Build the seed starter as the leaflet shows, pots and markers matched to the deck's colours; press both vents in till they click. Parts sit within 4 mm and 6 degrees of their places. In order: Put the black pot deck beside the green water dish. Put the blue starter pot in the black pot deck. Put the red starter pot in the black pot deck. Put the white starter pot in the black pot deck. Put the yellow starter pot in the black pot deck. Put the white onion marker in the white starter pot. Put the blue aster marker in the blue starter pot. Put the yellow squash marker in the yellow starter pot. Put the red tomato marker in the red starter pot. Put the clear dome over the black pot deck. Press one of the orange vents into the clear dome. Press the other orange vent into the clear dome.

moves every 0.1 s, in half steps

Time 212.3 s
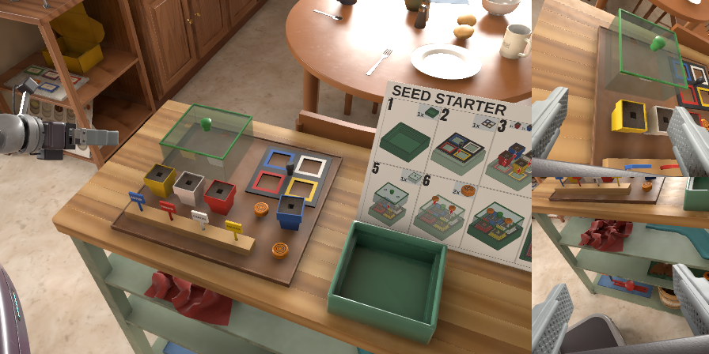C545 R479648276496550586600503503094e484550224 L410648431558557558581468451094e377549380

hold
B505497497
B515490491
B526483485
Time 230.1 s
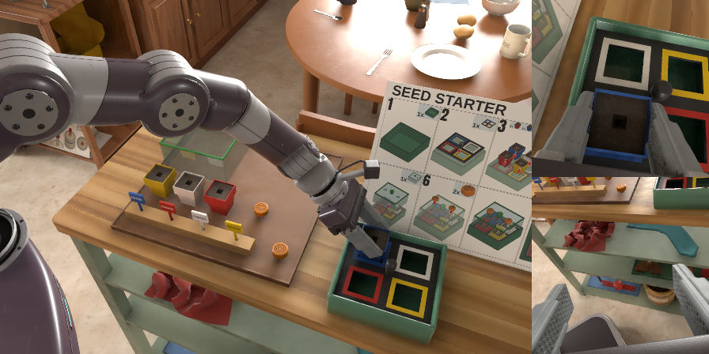C545 R493648270500550586600503498094e495550217 L544675378564572474463500407050e464583372

L497522501
L497514501
hold
hold
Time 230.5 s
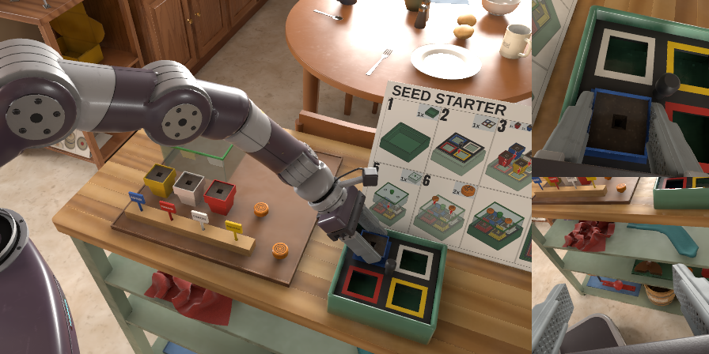C545 R493648270500550586600503498094e495550217 L544678379565572474463500407050e464586372

L497500501500500500510
L497500501500500500509
hold
hold
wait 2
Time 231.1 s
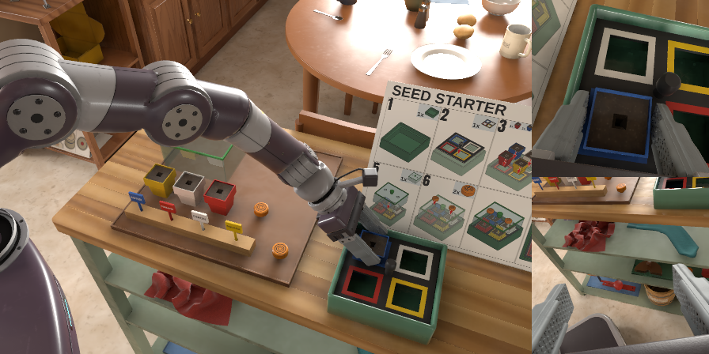C545 R493648270500550586600503498094e495550217 L544678379564572475463500407059e464586372

L491474504
L479452508
L455448519
L432454531501502503503
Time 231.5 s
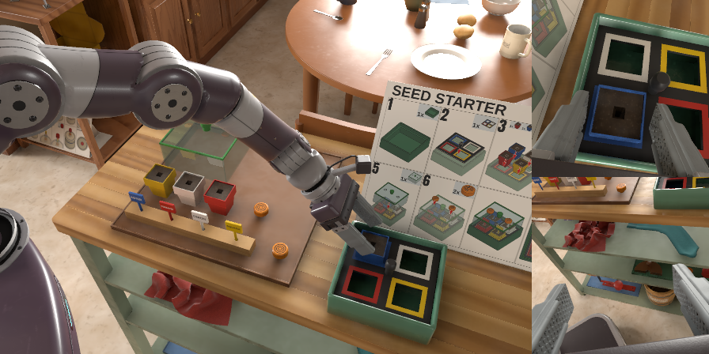C545 R493648270500550586600503498094e495550217 L540671381565572475463501407059e460578373

L414472544
L404490549501500503500
L400498551501500503500
L400500551500502504500
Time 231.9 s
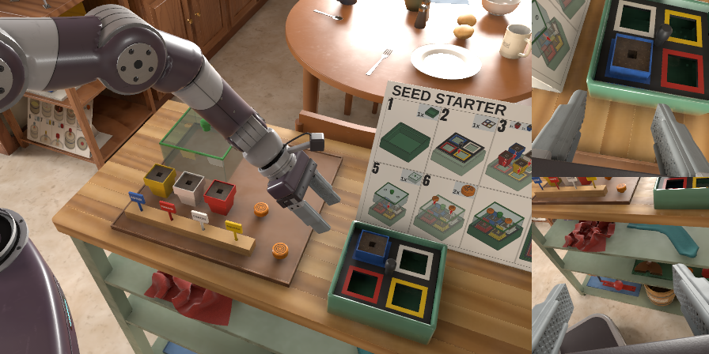C545 R493648270500550586600503498094e495550217 L520667391564573476463501407062e450570379

L400500551500502504500
L399500550501502503503
L399498550501500503500
L400498551500500504500
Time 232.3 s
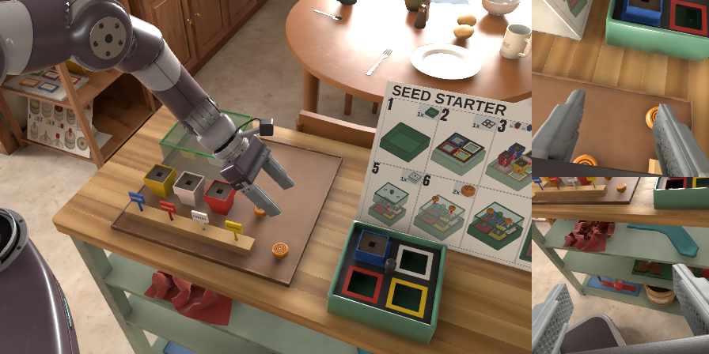C545 R493648270500550586600503498094e495550217 L498667402562574476463501407065e438566387

L399500550500502504500
L399500550502502504500
L404500549
L408500547501500503500
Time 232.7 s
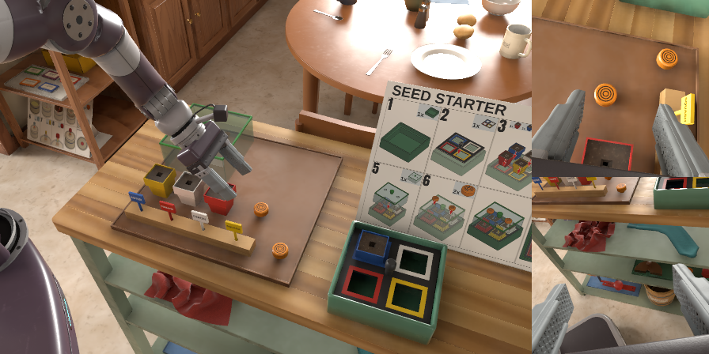C545 R493648270500550586600503498094e495550217 L477667414561576476462501408065e425565394

L426500537500500504500
L448498524
L471498513
hold
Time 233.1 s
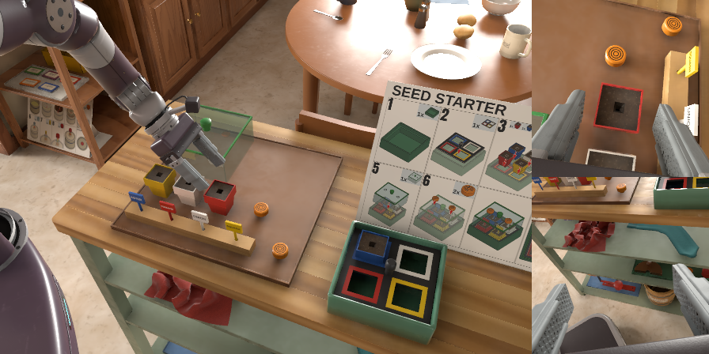C545 R493648270500550586600503498094e495550217 L465667420560576476462500408065e418565398

hold
hold
hold
hold
hold
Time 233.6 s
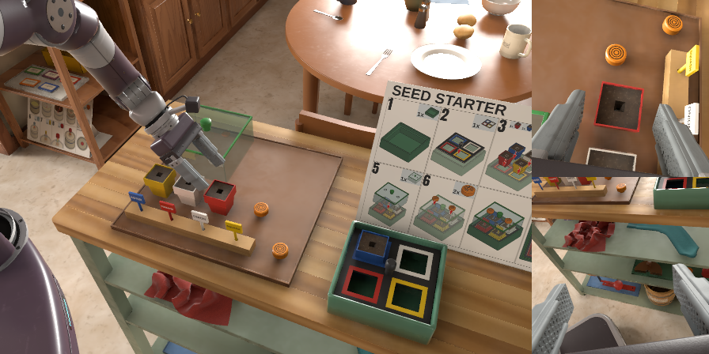C545 R493648270500550586600503498094e495550217 L465667420559577476462500408065e419565398

L498498496
hold
L498498499
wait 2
L509518494500502500500
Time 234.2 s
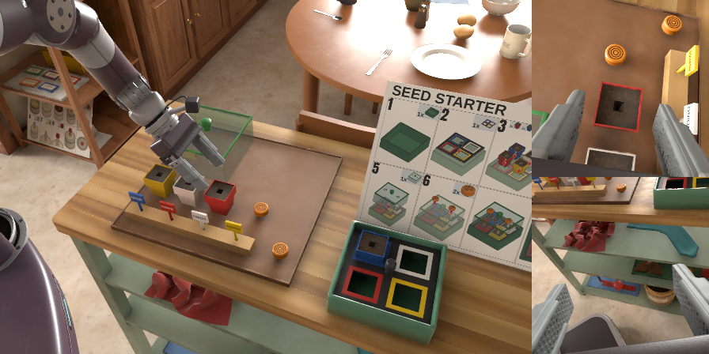C545 R493648270500550586600503498094e495550217 L465667419559577476462500408065e419565398

L520536486
L521538489
L514532492501500498500
L510528495
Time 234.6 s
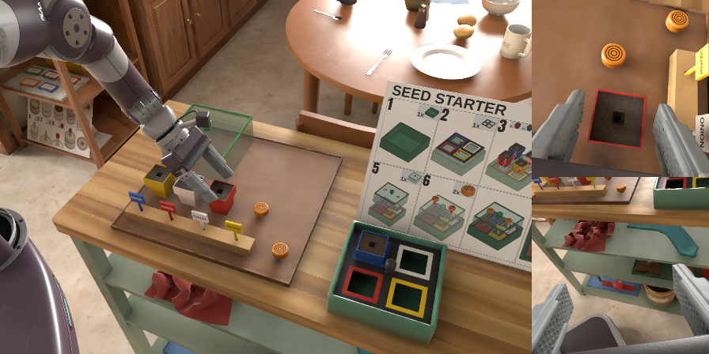C545 R493648270500550586600503498094e495550217 L469675417559577475461500408065e422571399

L505524496
L502514497
hold
hold
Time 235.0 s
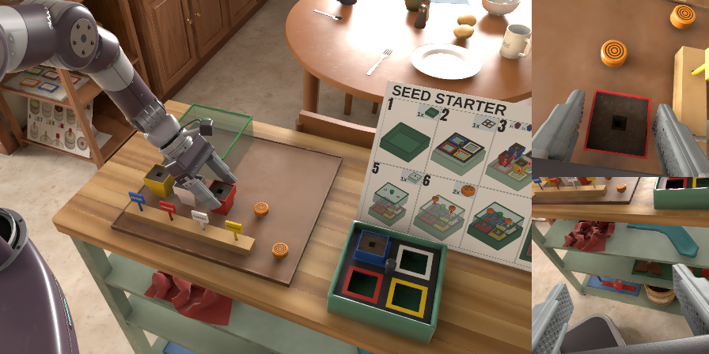C545 R493648270500550586600503498094e495550217 L470678417559576475461500408065e423575399

L498498499500500500473
hold
hold
hold
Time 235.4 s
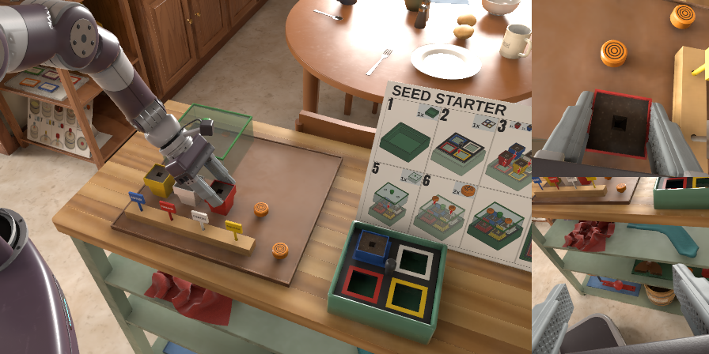C545 R493648270500550586600503498094e495550217 L470679417559577475461500408050e423575399

hold
hold
L498476499
L502454497
L519446481
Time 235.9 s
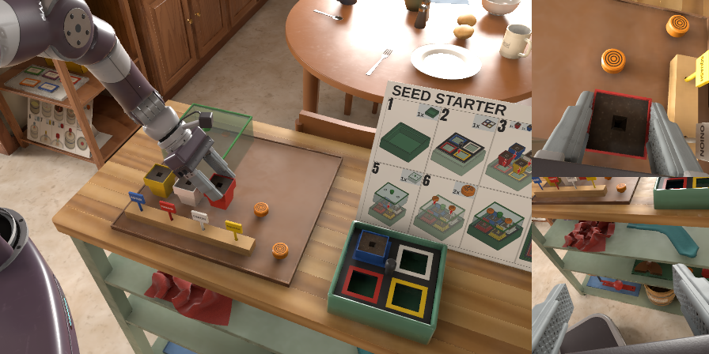C545 R493648270500550586600503498094e495550217 L471672416559577476461501408050e423570398

L538446465
L557460448
L568480439
L573488435
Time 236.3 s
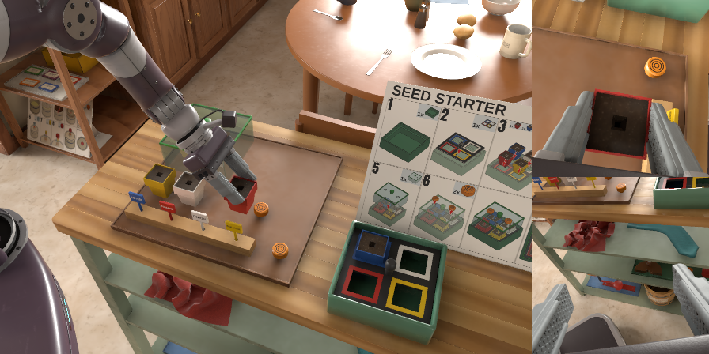C545 R493648270500550586600503498094e495550217 L485666404559577475461500408050e430562390

L575488436
L573488435
L573488435499498497500
L573488435
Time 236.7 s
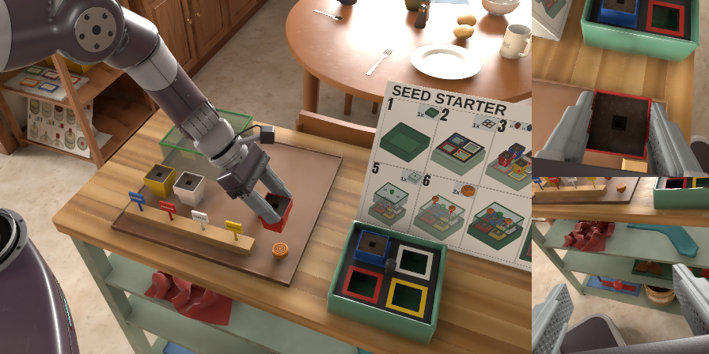C545 R493648270500550586600503498094e495550217 L502664390559577476462500408050e439561381

L575488436
L575488436
L575488436
L572488436500498500500
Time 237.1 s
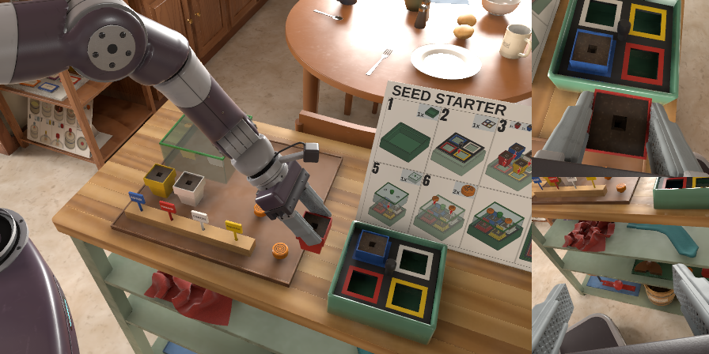C545 R493648270500550586600503498094e495550217 L518662376559577476462500407050e449560371

L572488436
L573486439
L566488442
L551490456
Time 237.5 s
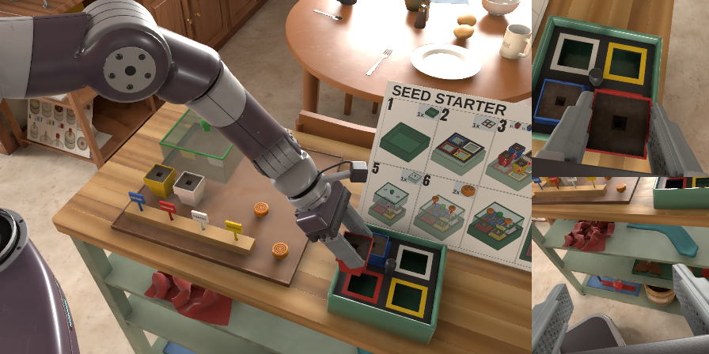C545 R493648270500550586600503498094e495550217 L534659363559577476463500407050e457561362

L535494470
L518494485
hold
hold
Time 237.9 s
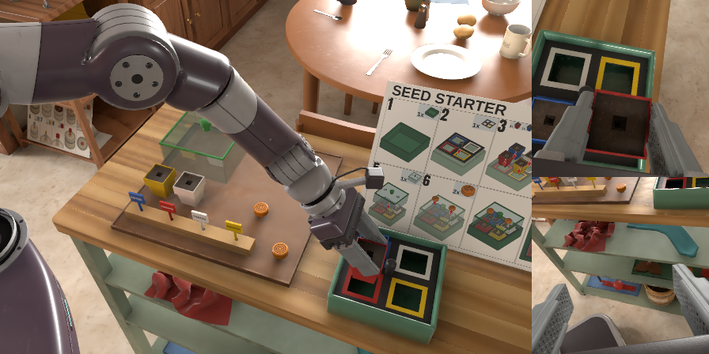C545 R493648270500550586600503498094e495550217 L537659360560577476463500407050e460562360

hold
hold
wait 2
L496500502
hold
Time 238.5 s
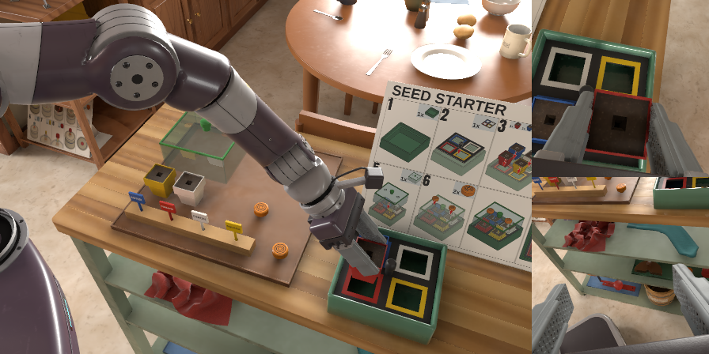C545 R493648270500550586600503498094e495550217 L537659360560577476463500407050e460562360

hold
hold
L498516503
L497536505498500499500
L497542505
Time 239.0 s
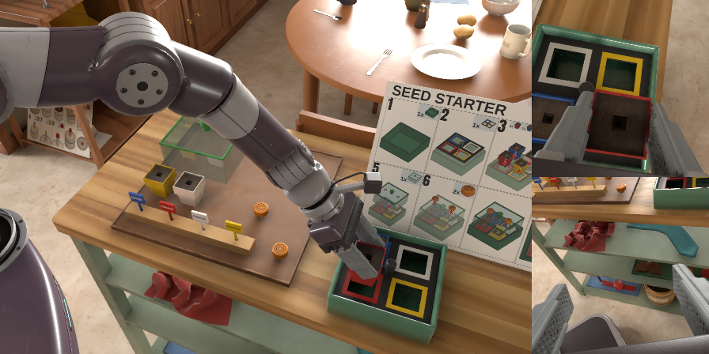C545 R493648270500550586600503498094e495550217 L537663360560577476463500407050e461566361

L498538503
L497534501
L496528500
L497526501
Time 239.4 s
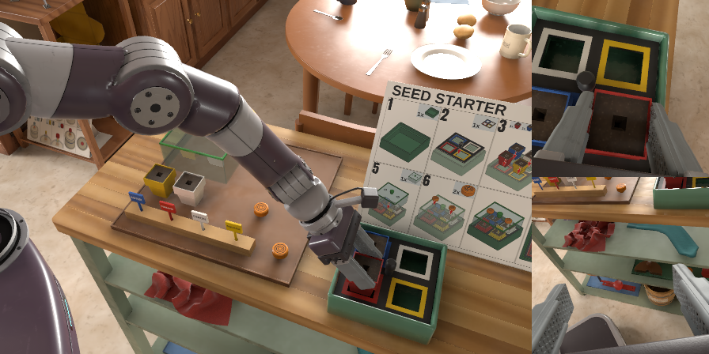C545 R493648270500550586600503498094e495550217 L537671361560576476463500407050e462573361

L497526501
L497526501
L496524500
L497512501
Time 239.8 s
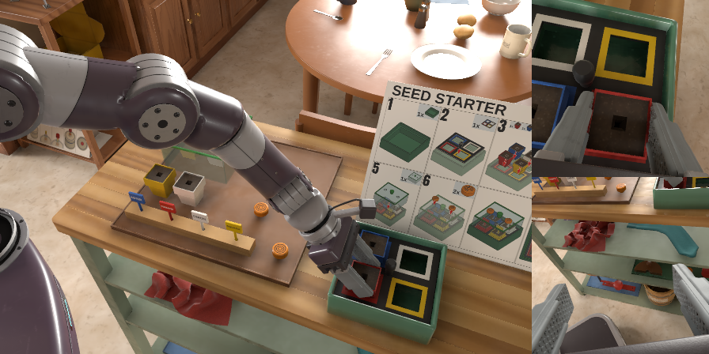C545 R493648270500550586600503498094e495550217 L537678361560577476463500407050e463578361

L497502501
hold
hold
L497498501500500500510
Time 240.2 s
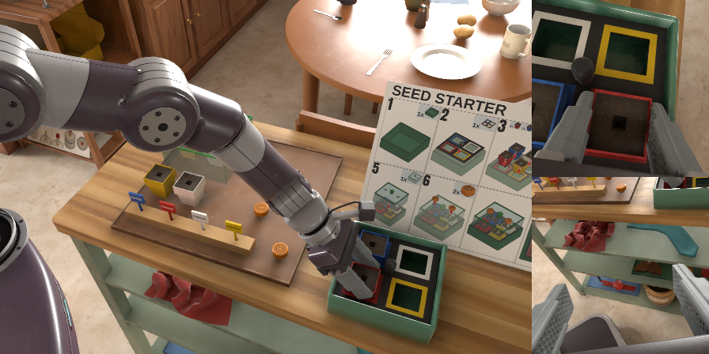C545 R493648270500550586600503498094e495550217 L537678361560576476463500407050e463579361

L497498501500500500509
hold
hold
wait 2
L491476506
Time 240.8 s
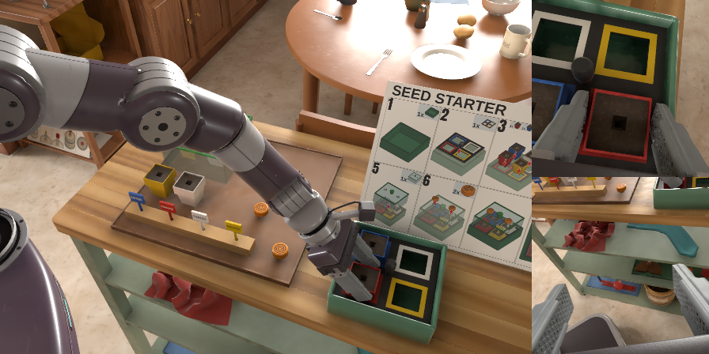C545 R493648270500550586600503498094e495550217 L537678361560577476463500407059e462579361

L481452512
L460442523
L439446538500500500503
L425460553
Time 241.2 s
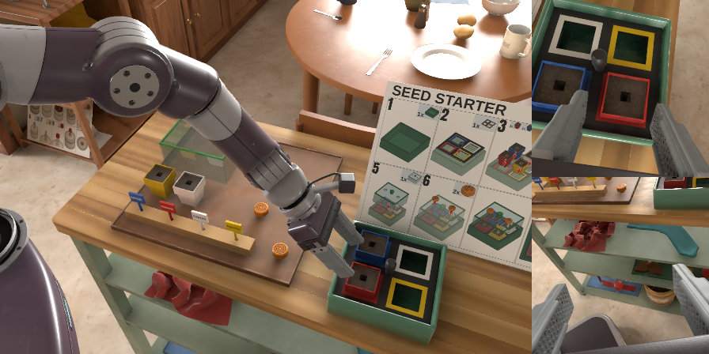C545 R493648269500550587600503498094e495550217 L527666367560576477463501407062e456567364

L415476563
L411484565499500502500
L411486565
L411488565
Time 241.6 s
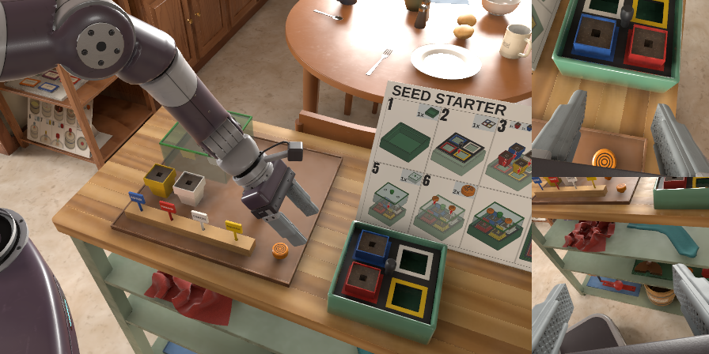C545 R493648270500550586600503498094e495550217 L508662381560576477463500407062e445560372

L411490565
L410492567499500502503
L410498567499498502500
L410502567
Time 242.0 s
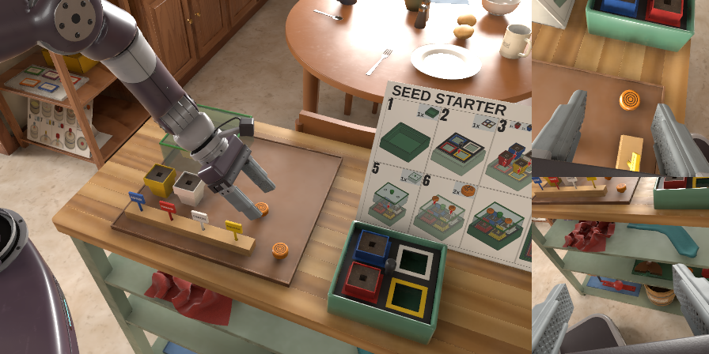C545 R493648270500550586600503498094e495550217 L489661396561576477464500407062e434557381

L411502565
L408506566
L408510566
L411514565
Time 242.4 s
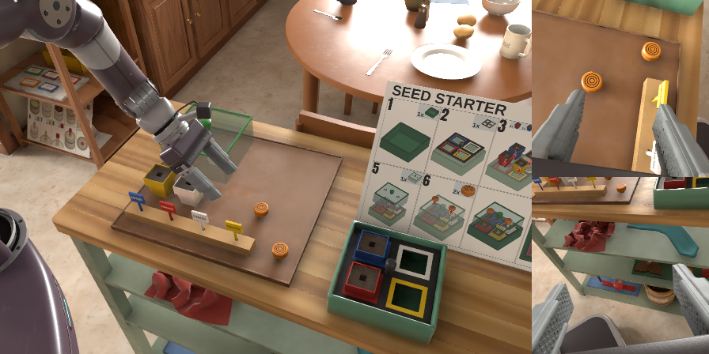C545 R493648270500550586600503498094e495550217 L470663410561576476464500407065e422559391

L411516565
L413516562502498501500
L417516559
L434512546
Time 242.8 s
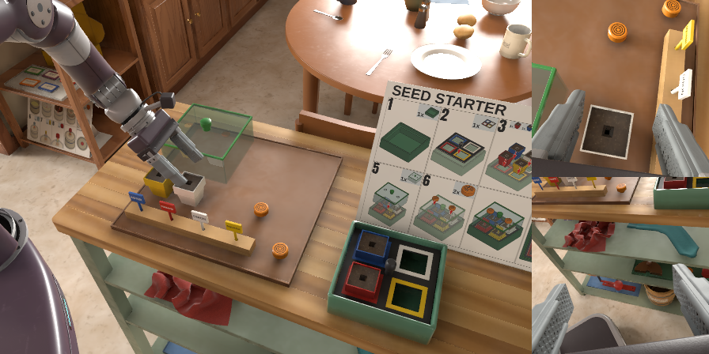C545 R493648270500550586600503498094e495550217 L452666424561576477465500406065e411564399

L452508532
L473504517
hold
hold
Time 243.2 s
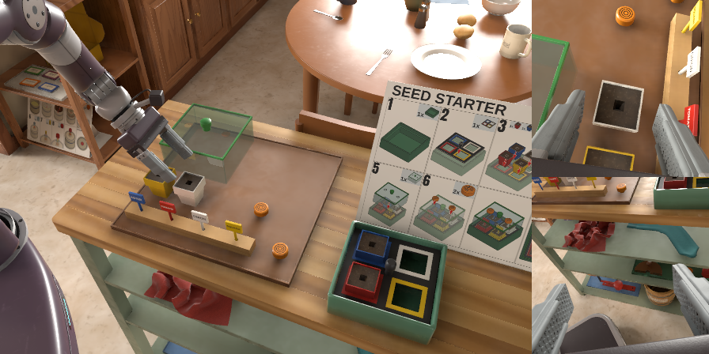C545 R493648270500550586600503498094e495550217 L448667427561576477465500406065e407566401

hold
hold
hold
L499498497
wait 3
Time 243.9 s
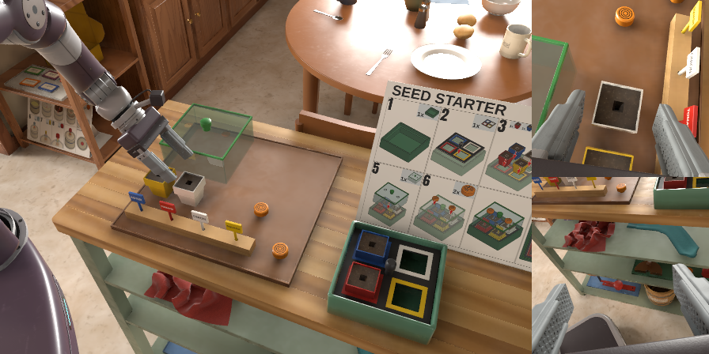C545 R493648270500550586600503498094e495550217 L448667426560576477465500406065e407566401

L511518493500504500500
L522536488500506500500
L520536491500504500500
L513532494500504500500
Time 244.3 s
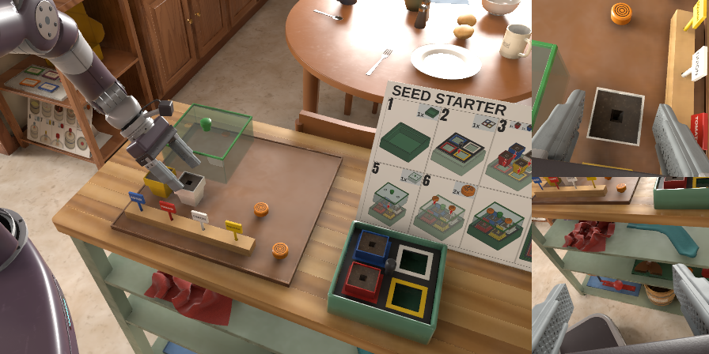C545 R493648270500550586600503498094e495550217 L451673425560576475462500408065e410571403

L510528495
L506524494
L502514497
hold
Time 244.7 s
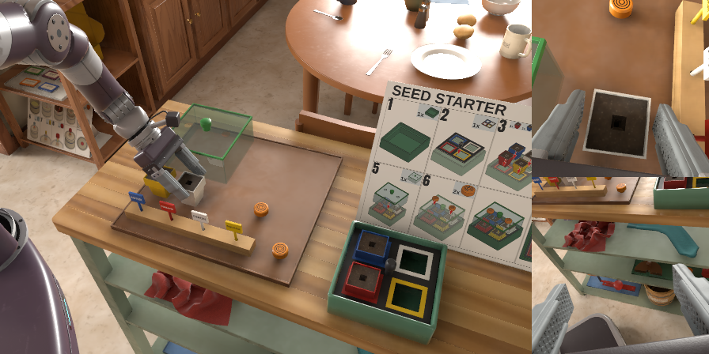C545 R493648270500550586600503498094e495550217 L453678424559576474461500408065e412576404

hold
L498498499500500500473
hold
hold
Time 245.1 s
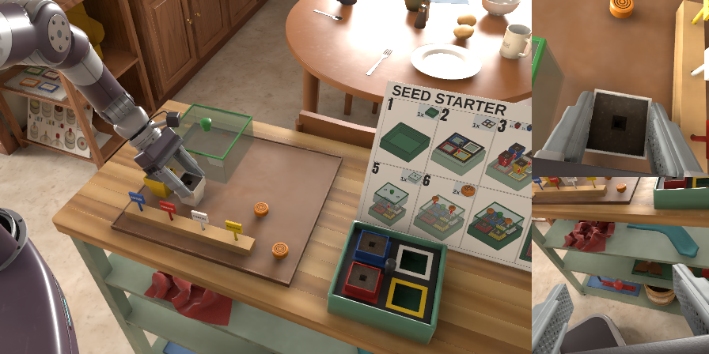C545 R493648270500550586600503498094e495550217 L453678424559576474461500408050e412576404

hold
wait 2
L499476497
L505452496
L525440490
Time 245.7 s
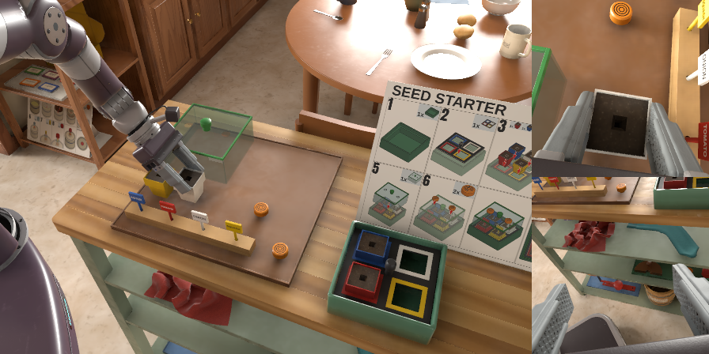C545 R493648270500550586600503498094e495550217 L454674424559577475461500408050e412571402

L548440480500500500500
L572452471
L588468467
L594474466
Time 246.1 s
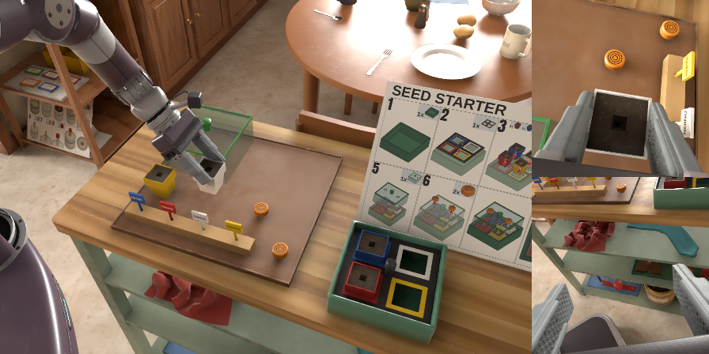C545 R493648270500550586600503498094e495550217 L469664418559577475461500408050e421562396

L595476464
L594478461
L592478460
L592480460499498497500
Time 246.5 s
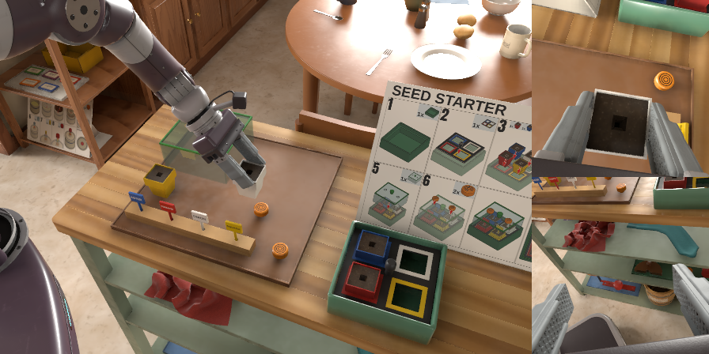C545 R493648270500550586600503498094e495550217 L490659410559577475461499408050e433560390

L593484459
L591488455
L591490455
L590494452
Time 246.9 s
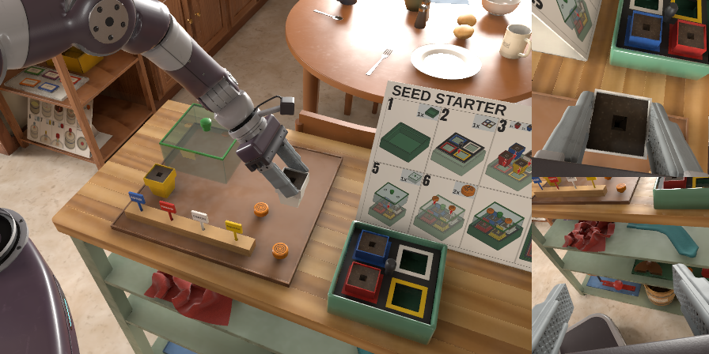C545 R493648270500550586600503498094e495550217 L511657401559577475462499408050e444560384

L591494450
L590498449
L586502447
L586504447
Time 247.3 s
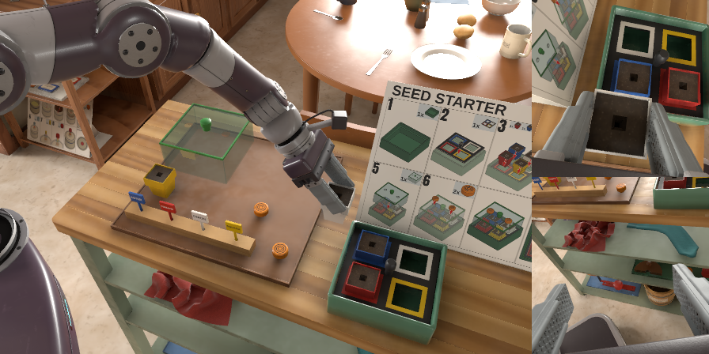C545 R493648270500550586600503498094e495550217 L531657389559577475462499408050e455564377

L585504446
L582504447
L577506451500498500500
L561504462
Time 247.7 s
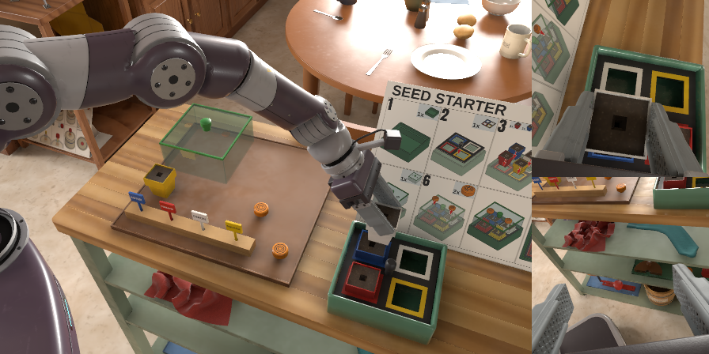C545 R493648270500550586600503498094e495550217 L549658378559577475462499407050e466571370

L542502474
L519500488
L504498498
hold
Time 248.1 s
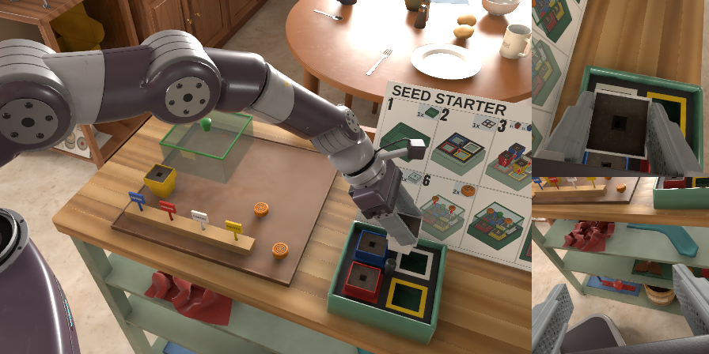C545 R493648270500550586600503498094e495550217 L555659374559577475463499407050e469574368

hold
hold
hold
L494500501
hold
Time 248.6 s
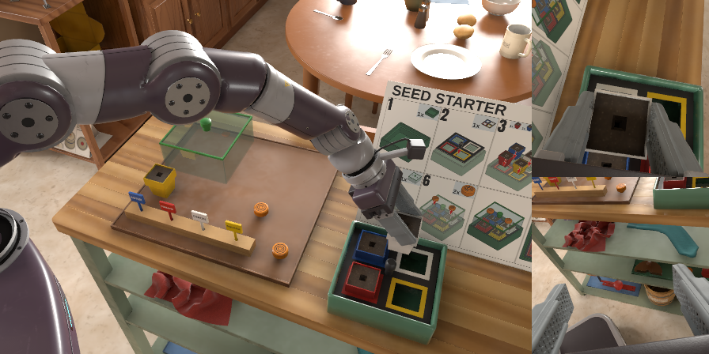C545 R493648270500550586600503498094e495550217 L555659374559577475462499407050e469574368

L496498502
hold
hold
hold
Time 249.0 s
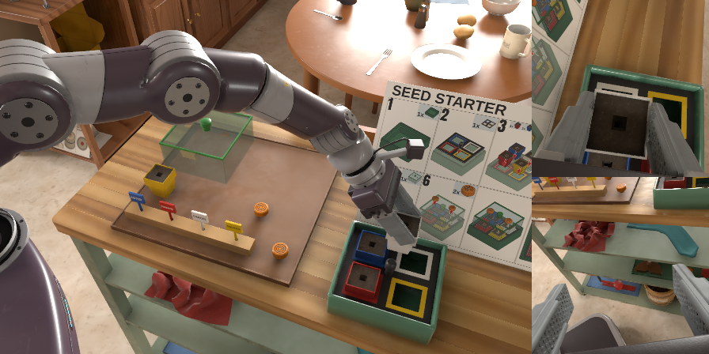C545 R493648270500550586600503498094e495550217 L555659374559577475463499407050e469574368

L514502492
L532510487
L533526488501500498500
L527536491
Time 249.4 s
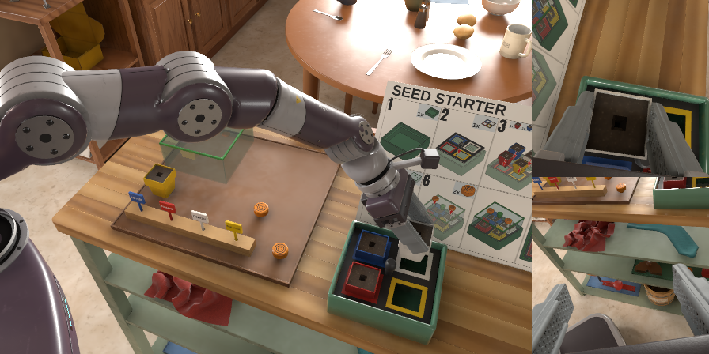C545 R493648270500550586600503498094e495550217 L561664372559577475462499407050e472580367

L513534494
L504532498
L497528501
L497526501
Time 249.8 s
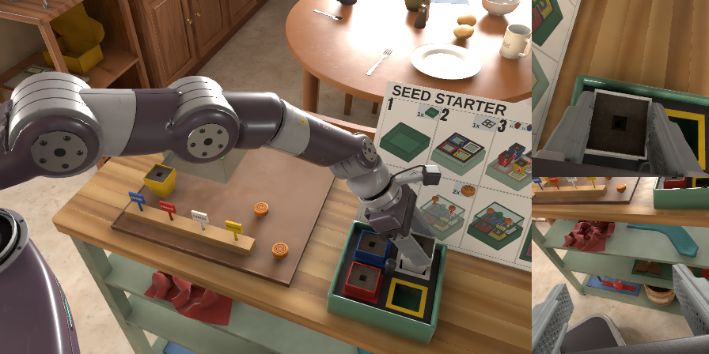C545 R493648270500550586600503498094e495550217 L563671371559577476462500407050e473589366

L497524501
L497526501
L496526502
L496522502
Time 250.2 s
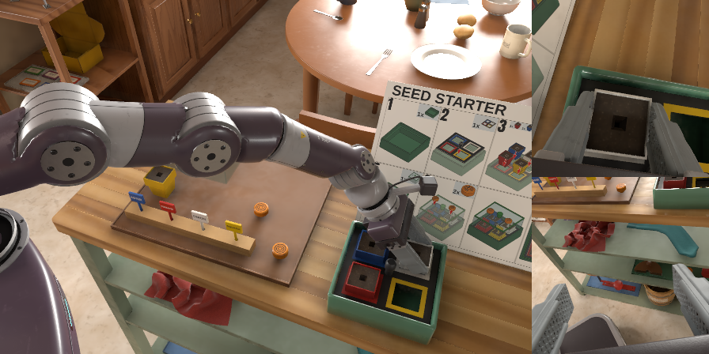C545 R493648270500550586600503498094e495550217 L563677371559577476462500407050e473595366

L497510501
hold
hold
hold
L497498501498500499510
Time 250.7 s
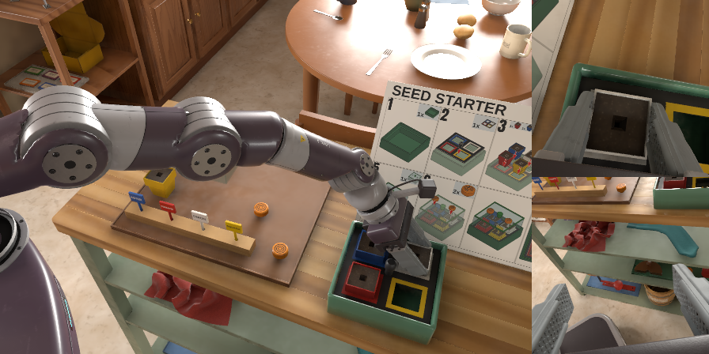C545 R493648270500550586600503498094e495550217 L563678371560576476462500407050e473596366

L497498501498500499509
hold
hold
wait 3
L489474503
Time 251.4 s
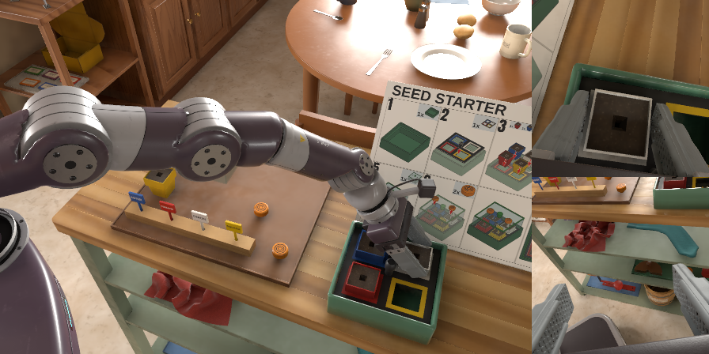C545 R493648270500550586600503498094e495550217 L563678371560576475462499407059e473597366

L479450508
L465438516
L446436523
L424452533500500500500
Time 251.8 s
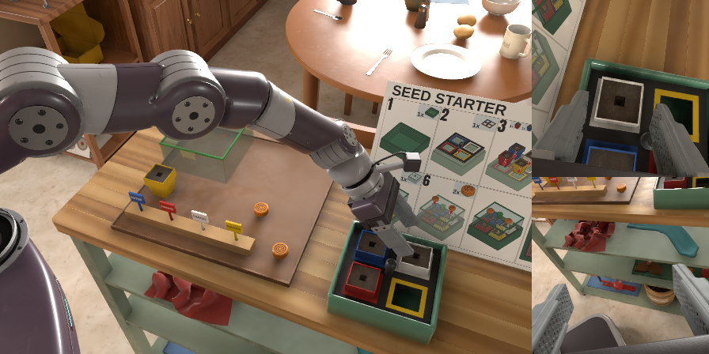C545 R493648270500550587600503498094e495550217 L554665375561576476463500407059e469581368

L408476542500500500503
L401492547
L398500548
L396502547
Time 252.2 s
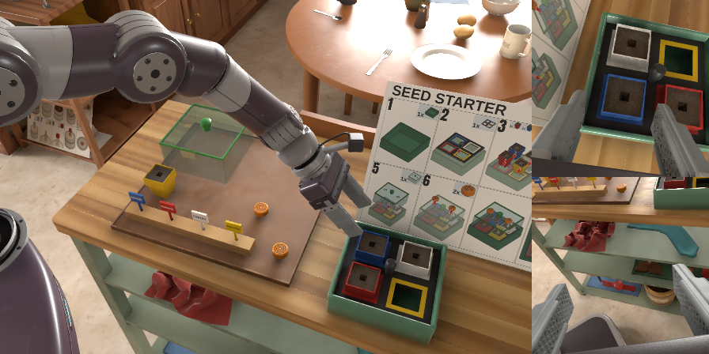C545 R493648270500550586600503498094e495550217 L536663384561576476463500407062e458570374

L395504548501500503500
L398504548
L399504546
L397504545
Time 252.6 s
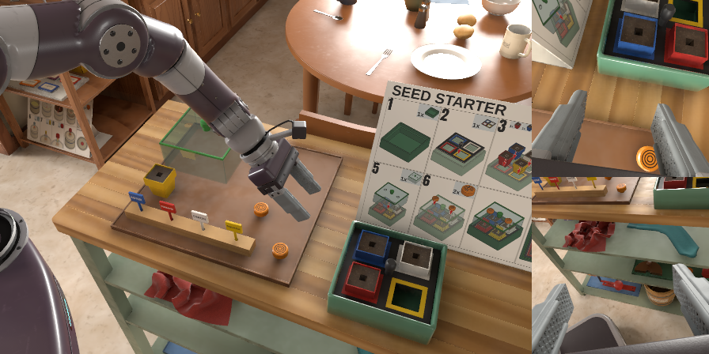C545 R493648270500550586600503498094e495550217 L511664396561576477463500407062e446566380

L396504547499500502503
L398504548
L399504546
L399504546500500500500
